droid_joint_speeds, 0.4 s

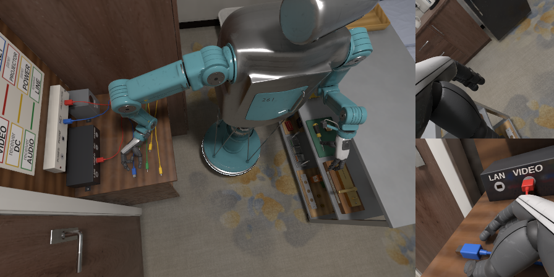R joints 12 79 -105 89 -47 -78 -111, 193 -618 18, 87 1 -50, 1 -100 0, 22, tips 15 20 124, 15 71 125, 7 44 74. L joints -7 18 -4 144 10 -96 17, 336 239 127, -6 0 -100, -100 0 6, 96, tips 15 12 123, 21 -106 124, 4 -106 125. Torso joints 366. Base. Camera 466 -368 994, -33 12 -94, 21 98 5

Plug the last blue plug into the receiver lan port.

[0.00, -0.05, 0.01, -0.07, 0.01, 0.02, 0.00, 0.86, 0.000, 0.009, 0.000, 0.000, -0.014, 0.000, 0.000, 0.000, 0.000, 0.00, 0.00, 0.00, 0.00, 0.00, 0.00, 0.00, 0.00, 0.000, 0.000, 0.000, 0.000, 0.000, 0.000, 0.000, 0.000, 0.000, 0.000, 0.000, 0.000, 0.000]
